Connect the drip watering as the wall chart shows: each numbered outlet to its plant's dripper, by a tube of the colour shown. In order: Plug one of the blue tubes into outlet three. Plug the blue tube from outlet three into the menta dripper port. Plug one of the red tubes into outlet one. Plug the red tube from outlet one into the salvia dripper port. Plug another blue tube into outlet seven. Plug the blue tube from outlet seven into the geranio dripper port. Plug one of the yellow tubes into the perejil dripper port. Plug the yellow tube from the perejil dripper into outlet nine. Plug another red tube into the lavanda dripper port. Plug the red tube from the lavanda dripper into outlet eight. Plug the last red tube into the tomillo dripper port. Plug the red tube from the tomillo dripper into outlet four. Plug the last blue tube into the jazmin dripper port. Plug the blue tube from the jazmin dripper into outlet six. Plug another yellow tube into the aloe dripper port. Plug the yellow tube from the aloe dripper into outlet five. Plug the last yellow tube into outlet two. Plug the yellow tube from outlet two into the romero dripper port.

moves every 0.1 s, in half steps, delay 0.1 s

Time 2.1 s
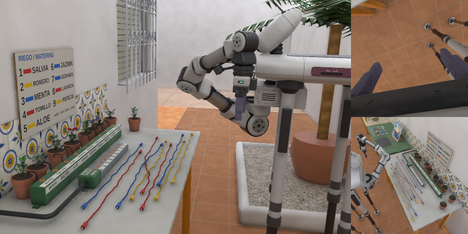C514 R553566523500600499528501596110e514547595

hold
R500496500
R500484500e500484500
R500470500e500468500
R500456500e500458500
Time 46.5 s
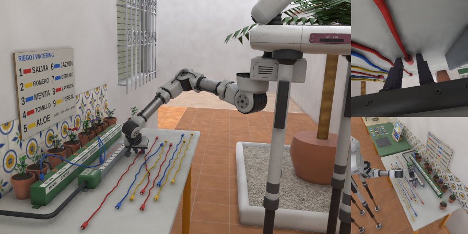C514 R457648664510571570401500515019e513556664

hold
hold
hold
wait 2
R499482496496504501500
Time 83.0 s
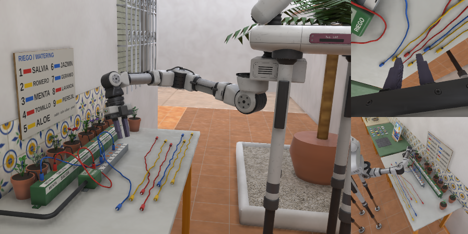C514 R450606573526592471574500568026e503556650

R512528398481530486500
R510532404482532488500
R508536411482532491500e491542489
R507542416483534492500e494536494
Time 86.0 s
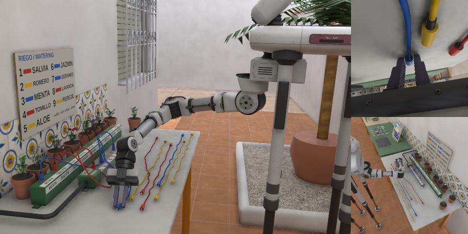C514 R453648521496571429600500494013e498586640

hold
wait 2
R496474505504496499500e494470499
R492446510510492501500e489452495
R488430518517484501500e487446487
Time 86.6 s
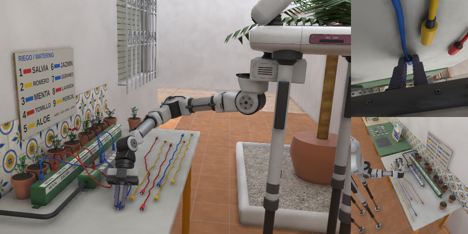C514 R452644522497572431600500496013e497580639

R486426526522478500500e485442481
R481424537526476502500
R480426545528476503500
R475430553527476504500
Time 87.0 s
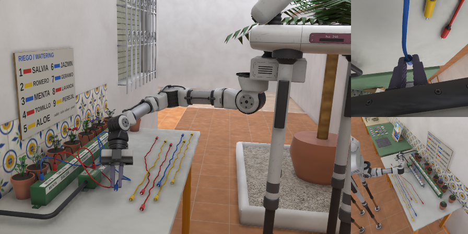C514 R449628529506583444599501512013e494567636

R472436559527474504500
R471442568528474506500e498442482
R468446572526474507500e502440484
R467452577526476509500e503450491
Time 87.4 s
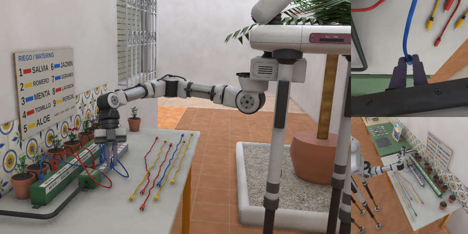C514 R443614542511593464595501531013e494555633

R465458581526476509500e507458496
R464462587525474512500
R463466589525474512500
R462472590523476513500
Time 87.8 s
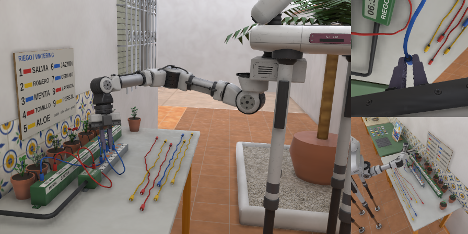C514 R435604563507599486586501550013e496547633

R460476592524476515500
R461482593523476516500e513472516
R461486593521474517500e517472522
R463490592521474517500e519482528
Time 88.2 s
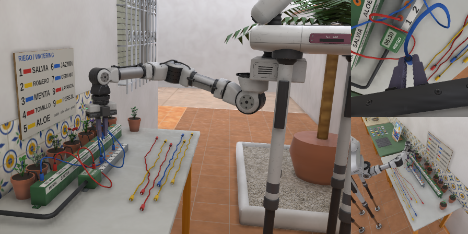C514 R427601580498600501577501564013e499542637

R460496592519476518500e520484530
R461502589518476519500
R461504586519474521500
R462510580517474522500
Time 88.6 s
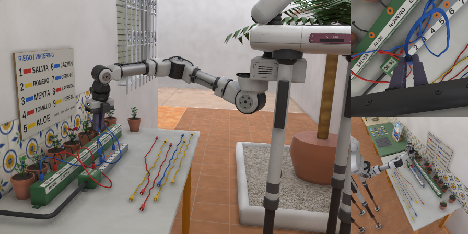C514 R418600600483598514563500577013e503539644

R463514578514476522500
R464520572513476523500e525504541
R465524567514474524500e525508541
R466528561512474526500e525512541
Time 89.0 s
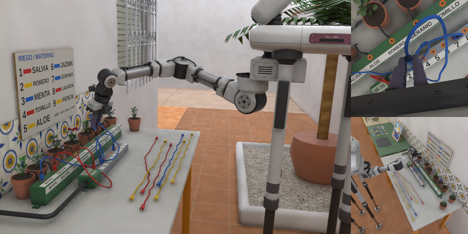C514 R410604616464591519548500588013e509541653

R466534554509476525500
R468540546509476525500
R470544537509474525500
R473546528507476524500
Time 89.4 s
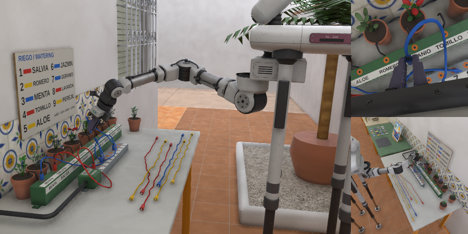C514 R403611627444581518530500595013e513547661

R474546519506478523500e514534524
R476546514504486517500e503534512
R478540507501492509500e494532502
R488524503
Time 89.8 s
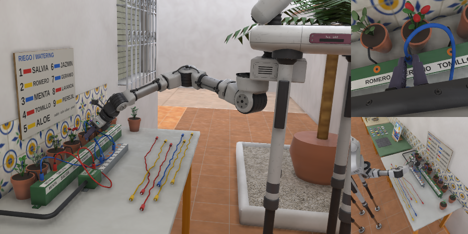C514 R397622632431571512517500599013e514554664

R497508499
hold
hold
R501508502
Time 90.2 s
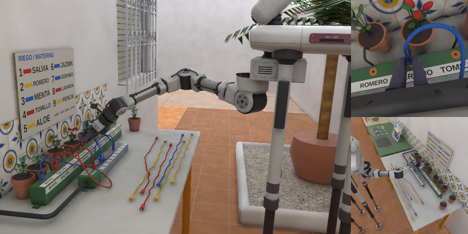C514 R396623632430571512517500599013e514555664

R499514503
R499518503
R500518500
R500520500
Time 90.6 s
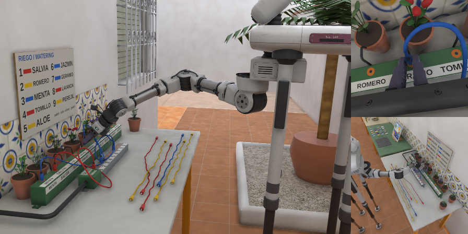C514 R396626632431571512517500599013e514557664

R500518500
R502522499
R502526499
R502526499
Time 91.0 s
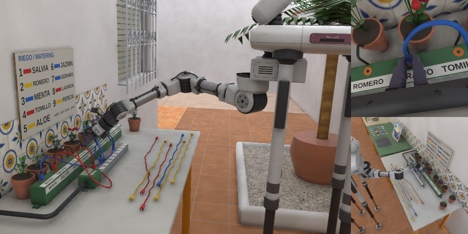C514 R396628632429570512517500599013e514559665

R502522499
R502506499e498492497
R502496499e498488497
Re502488499
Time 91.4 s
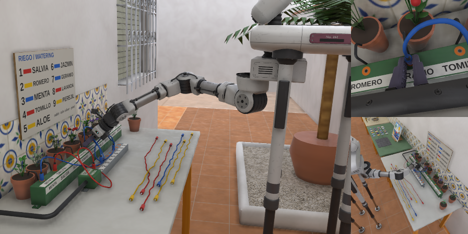C514 R396629632430570512517500599013e513559664

R502494499500500500500
hold
hold
R502494499500500500510
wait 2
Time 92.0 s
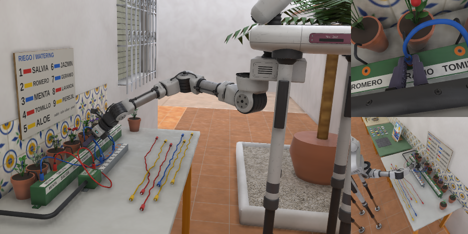C514 R396629632430571512517500599013e513558664

hold
hold
hold
hold
hold
